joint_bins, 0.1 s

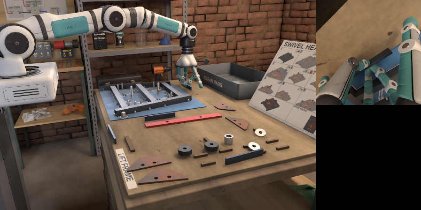R joints -18 75 32 -3 78 -160, 759 211 46, -7 -7 -100, -100 2 7, 2, tips 0 -8 146, 103 -33 138, 6 7 147, -5 7 147, -104 -34 137. Torso joints 694. Base. Camera 245 -982 394, 27 90 -33, 95 -30 -4

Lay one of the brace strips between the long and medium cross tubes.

127 117 140 128 127 132 34 128 128 128 129 128 127 128 128 128 128 128 128 128 128 128 128 128 128 128
